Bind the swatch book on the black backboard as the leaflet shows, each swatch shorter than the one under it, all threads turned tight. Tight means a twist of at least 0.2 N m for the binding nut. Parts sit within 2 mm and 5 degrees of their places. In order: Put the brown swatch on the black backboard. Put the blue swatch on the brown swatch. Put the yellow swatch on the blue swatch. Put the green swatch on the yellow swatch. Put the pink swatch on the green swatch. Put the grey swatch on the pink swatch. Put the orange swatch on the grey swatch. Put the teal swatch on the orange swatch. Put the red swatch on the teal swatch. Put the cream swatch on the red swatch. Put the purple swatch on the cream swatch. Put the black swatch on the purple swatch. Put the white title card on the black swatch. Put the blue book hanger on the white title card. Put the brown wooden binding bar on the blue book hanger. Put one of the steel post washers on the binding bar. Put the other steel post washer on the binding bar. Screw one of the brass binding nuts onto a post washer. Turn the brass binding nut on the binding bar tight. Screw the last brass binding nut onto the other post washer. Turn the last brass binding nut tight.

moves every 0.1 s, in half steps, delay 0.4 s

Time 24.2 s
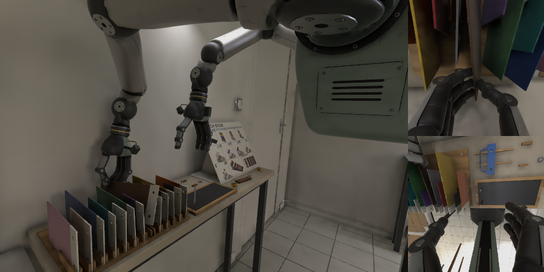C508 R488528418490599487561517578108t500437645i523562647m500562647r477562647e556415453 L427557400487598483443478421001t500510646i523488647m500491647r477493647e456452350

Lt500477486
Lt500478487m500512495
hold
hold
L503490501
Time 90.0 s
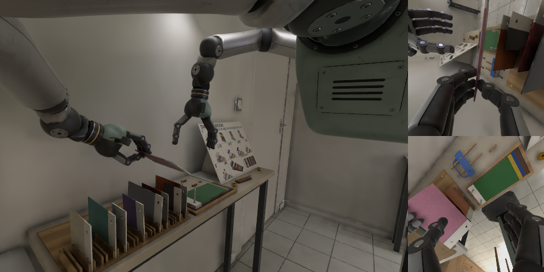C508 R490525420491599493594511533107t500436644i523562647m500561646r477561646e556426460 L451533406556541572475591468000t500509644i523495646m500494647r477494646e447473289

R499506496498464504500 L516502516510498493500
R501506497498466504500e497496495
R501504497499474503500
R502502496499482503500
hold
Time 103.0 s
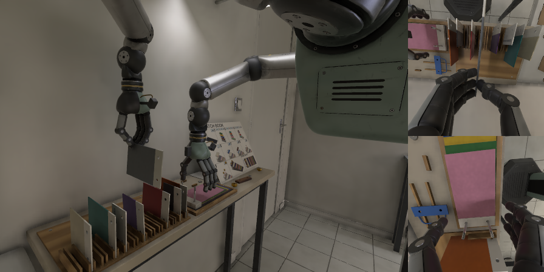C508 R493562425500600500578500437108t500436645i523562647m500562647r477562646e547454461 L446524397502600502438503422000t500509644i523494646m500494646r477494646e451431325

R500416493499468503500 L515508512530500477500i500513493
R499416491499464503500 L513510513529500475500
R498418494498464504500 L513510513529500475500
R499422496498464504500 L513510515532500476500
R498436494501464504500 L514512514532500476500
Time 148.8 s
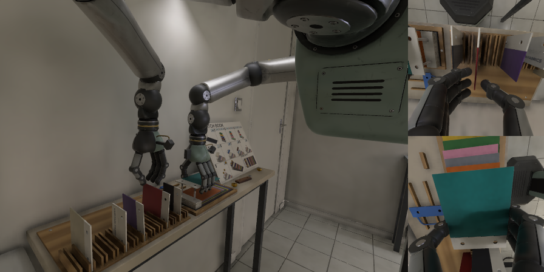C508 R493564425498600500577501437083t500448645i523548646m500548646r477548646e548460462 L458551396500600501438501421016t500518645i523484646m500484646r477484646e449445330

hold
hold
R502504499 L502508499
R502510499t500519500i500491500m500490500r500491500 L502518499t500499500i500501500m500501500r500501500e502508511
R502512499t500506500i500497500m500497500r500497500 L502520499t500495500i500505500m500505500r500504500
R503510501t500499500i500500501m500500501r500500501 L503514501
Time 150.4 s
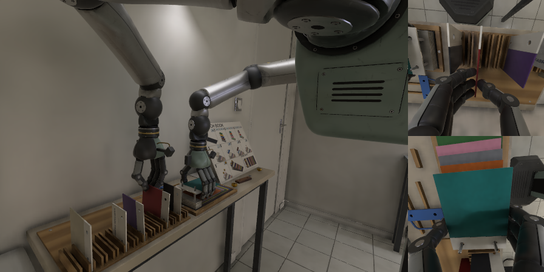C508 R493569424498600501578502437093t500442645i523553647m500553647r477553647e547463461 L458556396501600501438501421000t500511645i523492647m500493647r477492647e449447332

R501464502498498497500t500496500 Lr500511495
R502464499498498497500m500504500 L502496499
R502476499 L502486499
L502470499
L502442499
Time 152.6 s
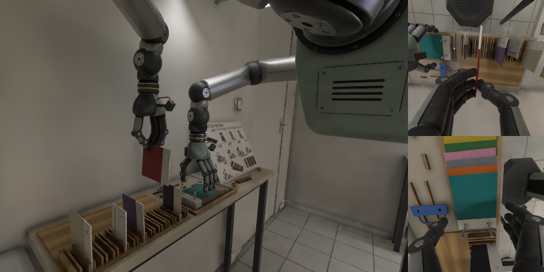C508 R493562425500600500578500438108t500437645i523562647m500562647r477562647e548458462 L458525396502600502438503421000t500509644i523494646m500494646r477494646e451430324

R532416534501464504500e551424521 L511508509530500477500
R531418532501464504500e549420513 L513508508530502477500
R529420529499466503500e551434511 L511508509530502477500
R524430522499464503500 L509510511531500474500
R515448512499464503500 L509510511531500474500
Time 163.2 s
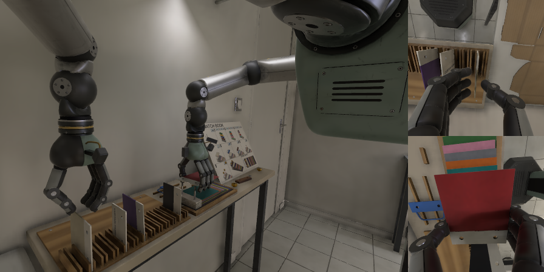C508 R491562422500600500578500437083t500448645i523548646m500548646r477548646e546459460 L435548349500600501438501422017t500518645i523483647m500483647r477484646e448447282

R503500501 L503500501
R501504502501498502500 L502506499
R501506502502498503500 L502508499
R501508502502498503500 L503510501
R501508502502500503500 L503510501
R503508501 L504508499
R503508501 L504506499
R503508501
R503506501 L502500499
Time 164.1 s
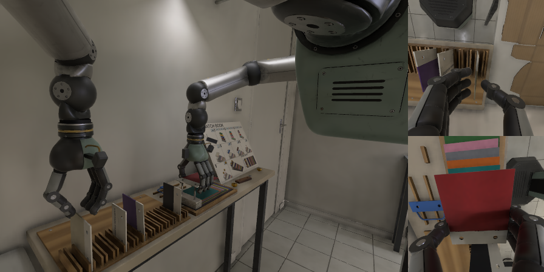C508 R491563422499600501579502438083t500448645i523548646m500548646r477548646e546460460 L435550348500600501438501421017t500518645i523483647m500483647r477484646e448448283

R504504499
hold
hold
R503498501
hold
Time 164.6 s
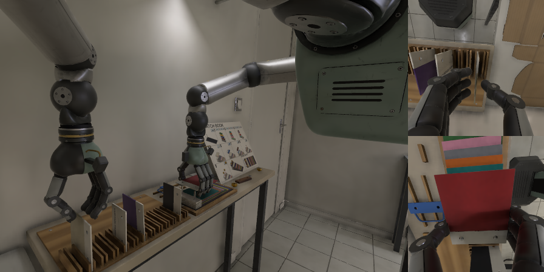C508 R491566423498600502578503438083t500448645i523548646m500548646r477548646e546461460 L435552348500600501438501422017t500518645i523483647m500483647r477484646e448449283

Rt500517500i500491501m500492501r500492501 L503500501
R503502501t500504500i500498500m500498500r500498500 L503510501
R503506501t500499500i500501500m500501500r500501500 L503518501t500498500i500502500m500503500r500502500
R503508501 L503516501t500496500i500505500m500505500r500504500e497502509
R503506501 L503512501m500505500e497500509
Rt500501500i500501500m500501500r500501500 Lt500496500i500505500m500505500r500504500
Rt500498500i500503500m500503500r500503500 L504500499t500496500i500505500m500505500r500504500
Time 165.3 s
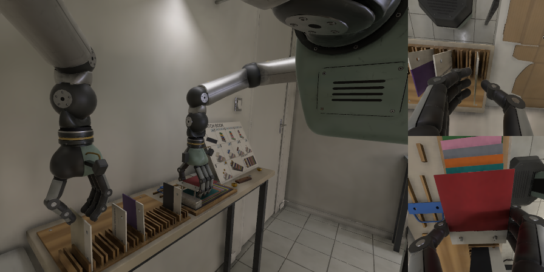C508 R491566423498600502578503438086t500446645i523549646m500549646r477549646e546462460 L435554348500600501438501421017t500518645i523483647m500483647r477484646e448450283

R504500499t500494500i500508500m500508500r500509500 Lt500496500i500505500m500505500r500504500
R506500498i500508500m500508500 Lt500496500i500505500m500505500r500505500
R505502497t500496500i500505500m500504500r500504500 Lt500496500i500505500m500505500r500505500
Rt500500501i500501500 Lt500496500i500504500r500505500
R504500499t500502500i500499500 L503498501t500495498i500503499m500503499r500502499
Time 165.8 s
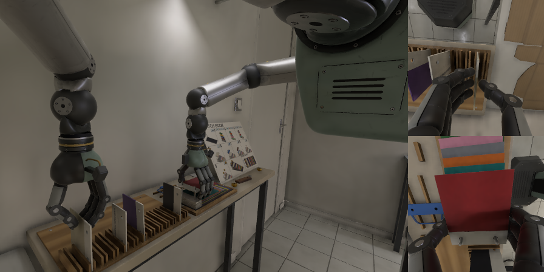C508 R491568423498600502578503438091t500444644i523552646m500552646r477552646e545462459 L435556348500600501438501422006t500513645i523490647m500490647r477489646e447450284

R504496499t500501500 Lt500486493i500507496m500507496r500506497
R503486501t500497500i500503501m500504501r500504501 Lt500478487i500511493m500512493r500510494
R501474502499500498500t500495500i500504500 Lt500478487i500511494
R501468502495500496500 Lt500478488i500512495m500513494r500511495
R503470501495502496500m500501500r500501500 L503494501
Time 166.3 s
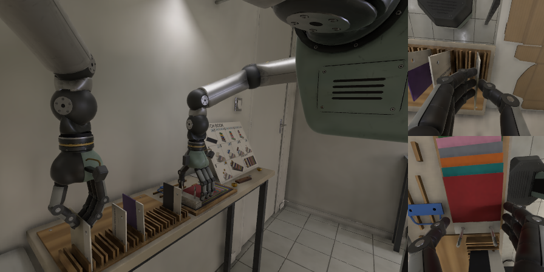C508 R492568422498600502578503438099t500441645i523558646m500558646r477558646e546463459 L435556348500600501438501421000t500511645i523494647m500494647r477493647e447450284

R503482501i500501500 L503482501
L503462501
L502436499
L502414499
L504398499e511458491
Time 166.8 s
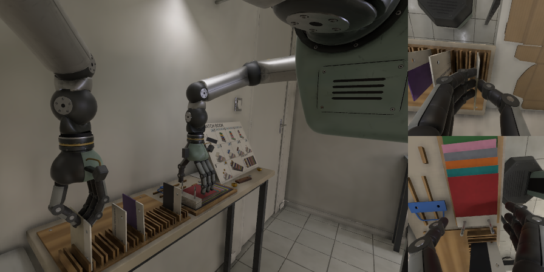C508 R491562422500600500578500437107t500437645i523562646m500562647r477562647e546460460 L435556348500600501438501421000t500509644i523494646m500494646r477494646e447450284

L506398501499502498500e512446497
L505418504501502497500e511450502
L505446504501500497500
L504474502
R502500499
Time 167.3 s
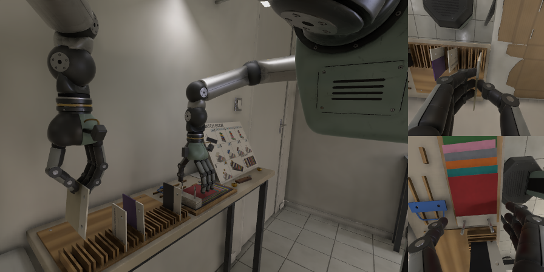C508 R491562422500600500578500437108t500436645i523562646m500562647r477562647e546459460 L435535348500600501438501422000t500509644i523494646m500494646r477494646e449443280

hold
hold
hold
hold
R504498502
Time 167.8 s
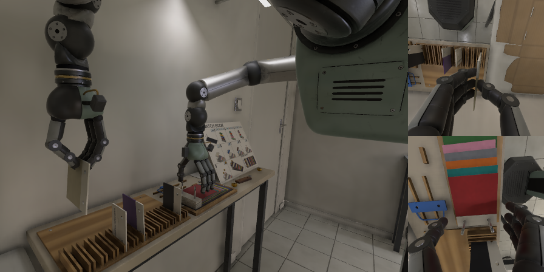C508 R491562422500600500578500437108t500436645i523562646m500562647r477562647e546459460 L435525349502600502438503422000t500509644i523494646m500494646r477494646e451436279

hold
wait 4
R504482499500498500500t500497500i500503500m500503500r500504500
R504464499500494500500m500504500
R503452501501484502500t500497500
R503448498502474503500e497448492
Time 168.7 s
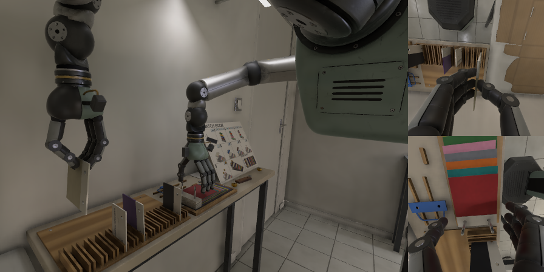C508 R491562422500600500578500437108t500436645i523562646m500562647r477562647e546459460 L435525349502600502438502422000t500509644i523494646m500494646r477494646e451436279

R503446498504466502500e499430491
R503450498503464501500e502442492
R503450498501462502500
R503452501501462502500 Lt500480489i500513494
R503452501502462503500
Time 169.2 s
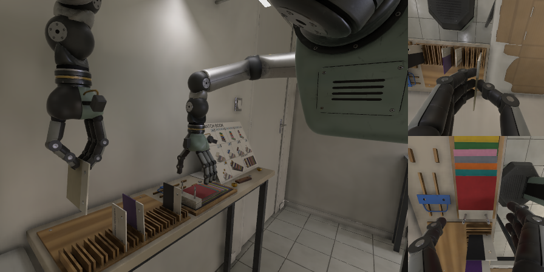C508 R492553422499600501585501447115t500433645i523565646m500566647r477566647e547451461 L436525349502600502438502422000t500509644i523494646m500494646r477494646e451436279

R504452499502462503500
R506452498503464501500
R503452498503464501500 L506498501502500499500
R502454499502462503500 L509500511506502494500
R503462501502462503500 L517502522511504488500
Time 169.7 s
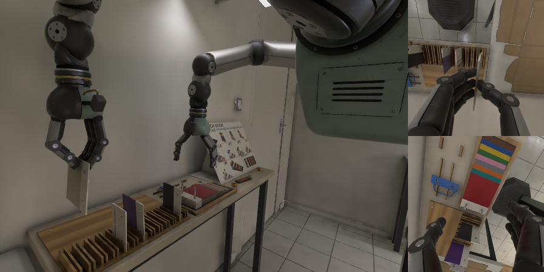C508 R492539422496600502598504480115t500433645i523565646m500566647r477566647e549438460 L435525349502600502438502422000t500509644i523494646m500494646r477494646e451436279

R506476501501464502500 L529504536518504481500
R504488499501464502500 L536506546522506476500
R502496499502462503500 L538506549525508473500
R502498499502462503500 L540508553527508472500e494520499
R504498499504464502500 L539508551526506470500e493522507
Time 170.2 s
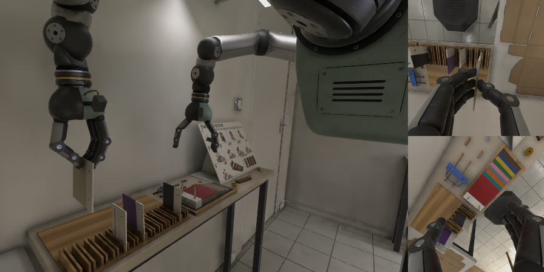C508 R492527422494600503599506516115t500433645i523565646m500566647r477566647e553429459 L437526352507600506437509423000t500509644i523494646m500494646r477494646e451437279

R504496499502464503500 L540508553526508470500e491522508
R504498499501462502500 L540508553529508471500
R506498501502462503500 L540508553527506472500
R504498499502462503500 L538510554526506471500
R503496501502464503500 L540510553526508470500
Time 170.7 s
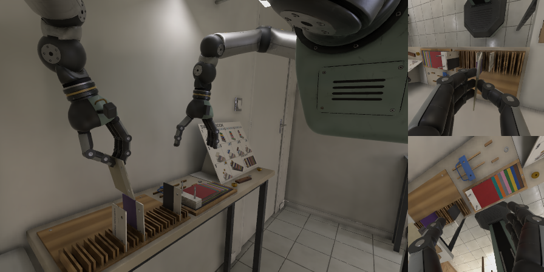C508 R492526421491600503587507549115t500433645i523565646m500566647r477566647e554427459 L447528365532591526439541433000t500509644i523495646m500494646r477494646e450443278

R503496501502464503500 L541510554527508472500
R503498498501464502500 L542510556527506472500
R503498498503462501500 L543510558526506470500
R504498499504462502500 L545512559526506470500
R504498499502462503500 L546512561528506469500
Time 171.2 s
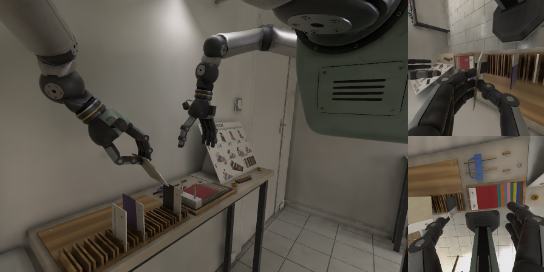C508 R492526421488599501564507577115t500433645i523565646m500566647r477566647e556425460 L458531380557570543450571451000t500509644i523495646m500494646r477494646e447452282

R503498501502464503500 L547512560527506472500
R503498501502464503500 L547510560527506472500
R504498499501462502500 L545510556524506472500
R504500499501462502500 L536508546519504478500
R504502499502462503500 L527506533514504486500
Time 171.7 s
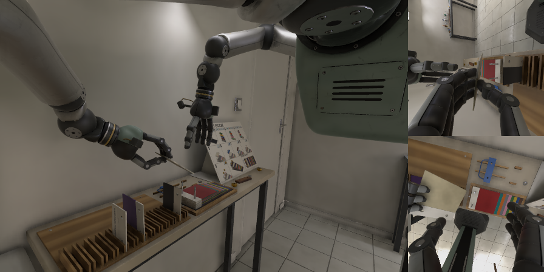C508 R492525421486599499532506595115t500433645i523565646m500566647r477566647e558424460 L469533397576540552470592474000t500509644i523495646m500494646r477494646e445467292

R504504499502462503500 L516502516509502492500
R504504499502462503500
R503502498501464502500
R503502498501464502500
R503504501502464503500
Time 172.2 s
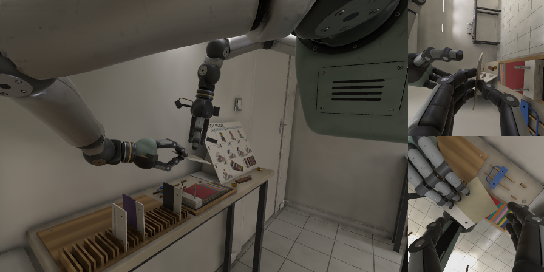C508 R492526421485599496497504600115t500433645i523565646m500566647r477566647e559423461 L479535410585512552490599494000t500509644i523495646m500494646r477494646e448483304

R503504501502464503500
R503502501501472502500
R503500501501480502500
R502500499501490502500
R503498498
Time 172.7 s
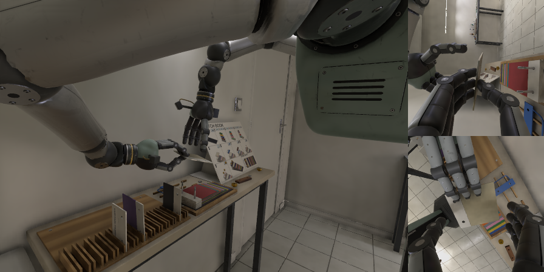C508 R492527420485599492462501592115t500433645i523565646m500566647r477566647e560422461 L480536410585510552491599495000t500509644i523495646m500494646r477494646e448484305

hold
R503498501500500500500
hold
hold
hold
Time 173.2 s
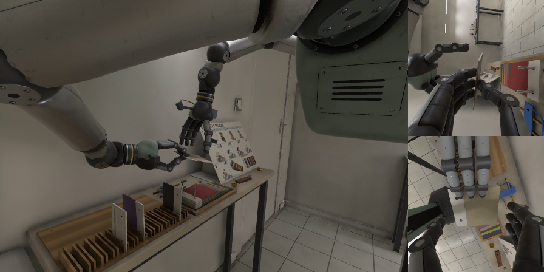C508 R492528420485599491447500585115t500433645i523565646m500566647r477566647e560422461 L480536411585510552491599495000t500509644i523495646m500494646r477494646e448484305

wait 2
R502508496501500504500m500499500
R501520494498502508500
R499532496498504511500
R497540495499502510500t500503500i500497500m500499500r500499500
R497540495500500507500t500506500i500494500m500496500r500495500
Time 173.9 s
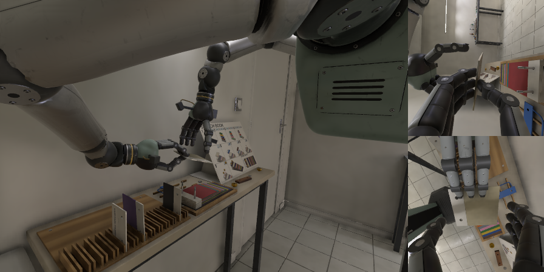C508 R492528420485598491447500585115t500433645i523565646m500566647r477566647e560422461 L480536411585510552491599495000t500509644i523495646m500494646r477494646e448484305

R495534496t500505500m500495500
R497526495t500504500i500494500r500496500
R499514498m500496500r500496500
R502506499t500502500m500496500r500496500
Rt500502500
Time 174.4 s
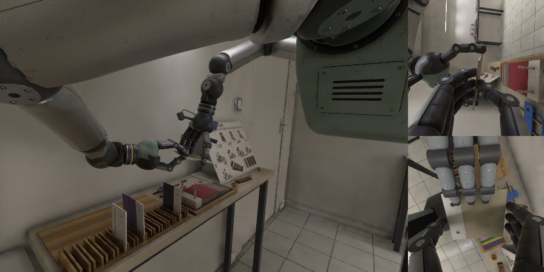C508 R491537419478597491449496586109t500436645i523561646m500563647r477563647e559428464 L480536411585510552491599495000t500509644i523495646m500494646r477494646e448484305

Rt500501500m500500499r500501500
Rt500508502i500493501m500496501r500496501
Rt500518502i500488501m500490501r500490501
Rt500526501i500485501m500486502r500486501
Ri500486501
Rt500525499i500485500m500487500r500487500
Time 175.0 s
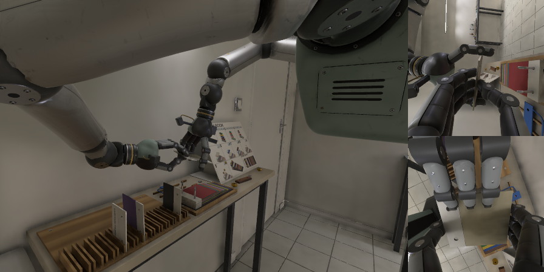C508 R490541419478597491449496586100t500440645i523557646m500557646r477558647e557431464 L480536411585510552491599495000t500509644i523495646m500494646r477494646e448484304

hold
Rr500488501
Ri500486501m500488501 Lt500485493i500509496m500510496r500510496
Lt500495498i500503499m500503499r500503499
Lt500501500i500499500m500499500r500499500
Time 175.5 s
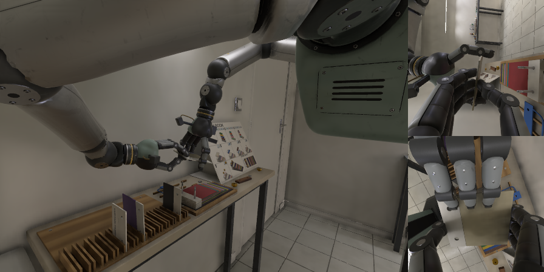C508 R490541419478597491449496586092t500444645i523553646m500554647r477554647e557431464 L480536411585510552491599495000t500509644i523495646m500494646r477493646e448484304

hold
Lt500501500r500499500
Li500499499m500499499
Lt500503499i500497499m500497499r500497499
Lt500507500i500492500m500492500r500493500
Lt500507500m500493500
Lt500505501
L502498499i500497500r500498500
R509500503500502500500 L494496494i500498500m500498500r500499500
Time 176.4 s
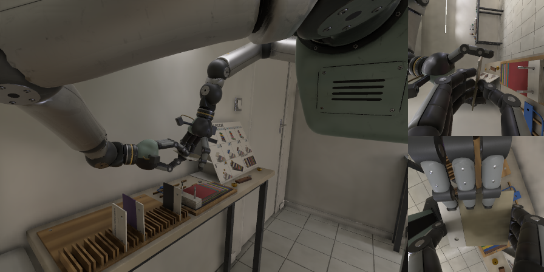C508 R490541419478597491449496586092t500444645i523553646m500553646r477554647e557431464 L480536410585510552491599495003t500512644i523492646m500491646r477490646e448484304

R514502507500504500500 L486494490i500498500r500499500
R518506512499510498500 L478492481496498505500
R519510514499518496500e502504503 L473494475491496511500
R515512512498528494500e497504499 L477498472483496518500e489448483
R511510509498534494500 L484502470480496523500
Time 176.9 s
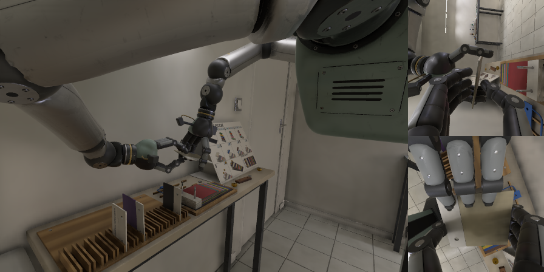C508 R491541419478597491449496586092t500444645i523553646m500554646r477554647e558431464 L479535410585510552491599495016t500518645i523485646m500484646r477484647e448484304

R511512509500536493500 L487502470477494527500
R509512511500534493500 L489504469476492528500
R509512511497534492500 L487506470475494527500
R509512511497536492500 L487506470475494527500
R509512511500534493500 L488506472476494528500
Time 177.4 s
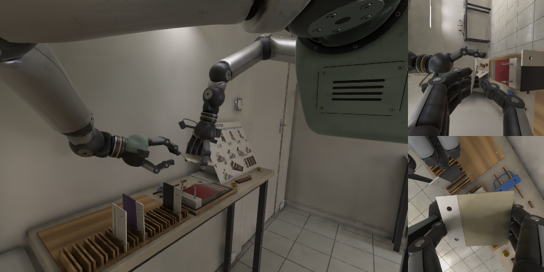C508 R494544422480598495471499596092t500444645i523553646m500554646r477554647e558432465 L472536403580529553477596482017t500518645i523483647m500483646r477484647e446474299

R508510509500534493500 L488504472477494527500
R509510511498536494500 L490504471475494527500
R509512511498534494500 L490506471475494527500
R509512511499534491500 L489508473476494528500e499466506
R509512511499534491500 L489508473477494527500e501464512
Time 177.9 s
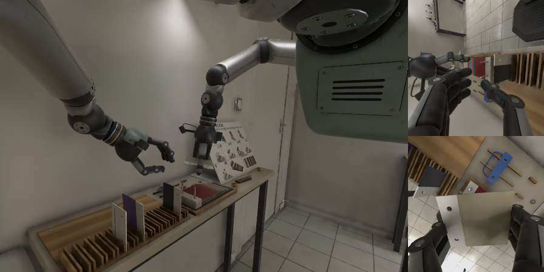C508 R496548425487599499503502600092t500444645i523553646m500554646r477554647e556436464 L468538395565559548457580459017t500518645i523483647m500483646r477484647e445461292

R509512511500536493500 L488510472475494527500
R509510511498534494500 L488510472475494527500
R509512511498534494500 L491512472476492528500
R508514512498532494500 L491510472476492528500
R507524510499526496500 L488510472476494526500
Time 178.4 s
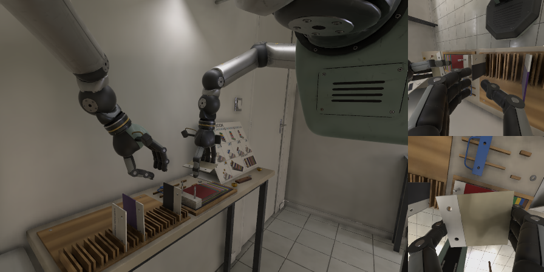C508 R498551428494600501537502593092t500444645i523553646m500554646r477554647e554440464 L463541386544583535443556440017t500518645i523483647m500483646r477484647e446452291

R506534506499516496500 L488512472476494526500
R504534502501508497500 L489512473475494527500
R503526501 L490510475476494526500
R503514501 L494508480481494522500
R503504498 L497506485487496516500e501486533
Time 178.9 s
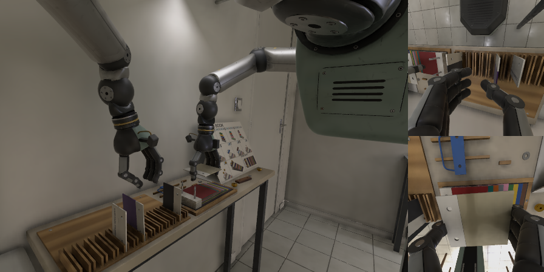C508 R500557431500600500561500579092t500444645i523553646m500554646r477554647e554445465 L459545378520597517437526427017t500518645i523483647m500483646r477484647e445446297

L499502491
hold
hold
hold
R503498501
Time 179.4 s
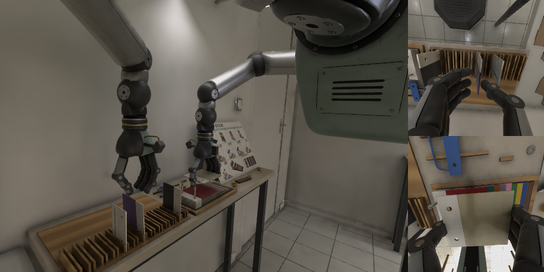C508 R500562431500600500563499578092t500444645i523553646m500554646r477554647e552449464 L456548372500600501438501422017t500518645i523483647m500483646r477484647e446442307

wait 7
R502498499
hold
hold
hold
R497500492498500501500
R490500485
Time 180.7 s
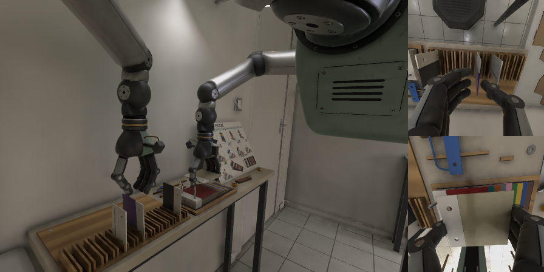C508 R500562431500600501563499578092t500444645i523553646m500554646r477554647e552449464 L456548372500600501438501422017t500518645i523483647m500483646r477484647e446441307

R483502475498500501500
R479502468498500501500
R481502472498500501500
R487500480498500501500e482500483
R493498490
R501498497498500501500
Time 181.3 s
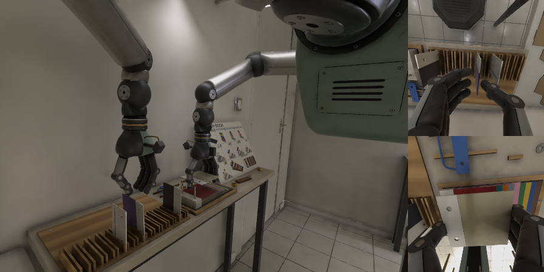C508 R497562427500600499563501578092t500444645i523553646m500554646r477554647e550450463 L456548372500600501438501422017t500518645i523483647m500483646r477484647e446441307

hold
R503498501
hold
hold
hold
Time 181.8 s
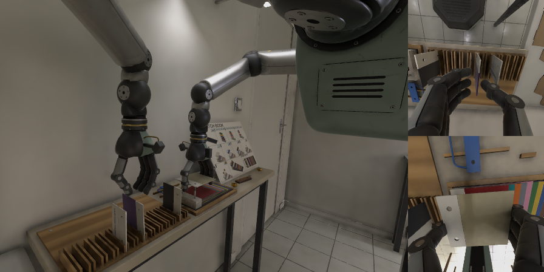C508 R494563423499600498563502578092t500444645i523553646m500554646r477554647e546450459 L456548372500600501438501422017t500518645i523483647m500483646r477484647e446441308

hold
R503500501
R503504501 L502502499
R503508501 L501506497
R503510501502500499500 L501508497
R503510501 L501508497
R503508501 L502508496
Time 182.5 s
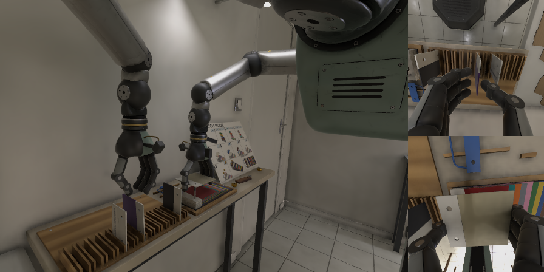C508 R494563423499600498563502578092t500444645i523553646m500554646r477554647e546450460 L456548372500600501438501422017t500518645i523483647m500483646r477484647e446441308

R503506501 L502508496
L503506498
L502504499
hold
hold
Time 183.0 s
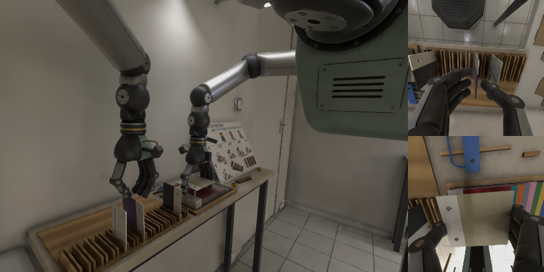C508 R494566424500600499563501578092t500444645i523553646m500554646r477554647e545452459 L455551371500600501438501422017t500518645i523483647m500483646r477484647e445442307

hold
R504502499t500513501i500492501m500494501r500493501 L504508499
R503504501t500501500i500499500m500499500r500499500 L504518499t500499500i500502500m500501500r500502500
R503504501t500499500i500501500m500501500r500501500 L502518499t500495500i500505500m500505500r500506500
R502504499 L502514499
Rr500501500 L503506501i500505500m500505500r500506500
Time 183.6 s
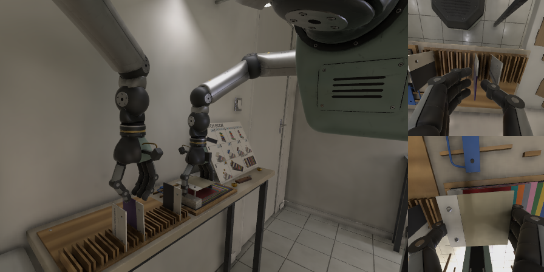C508 R494566424500600499563501578092t500444645i523553646m500554646r477554647e545453459 L455552371500600501438501422017t500518645i523483647m500483646r477484647e445443307

Rt500501500i500500501m500501500 Lt500495500i500505500m500505500r500506500
R504498502t500498500i500504500m500504500r500504500 L503498501t500495500i500505500m500505500r500506500
Rt500496501i500507501m500506501r500505501 Li500505500m500505500r500506500
R504500502t500496501r500505500 Lt500495500i500505500m500505500r500502499
R506500501i500503500m500502500r500502500 Lt500496498i500502499m500502499r500504498
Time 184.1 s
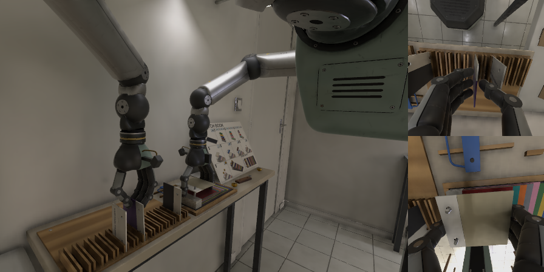C508 R494567423500600499563501578098t500440644i523555646m500556646r477556646e545453459 L455556371500600501438501422008t500514645i523488647m500488646r477489647e445446308

Rt500501500i500499500m500499500r500499500 Lt500487494i500506497m500505497r500508496
R503496501t500500501i500499500m500500499r500501500 Lt500479488i500510494m500510495r500513494
R502488499t500496500i500504500m500504500r500504500 Lt500478487i500512494m500511494r500514493
R502478499 Lt500478487m500511495r500515493
R503474501503500501500
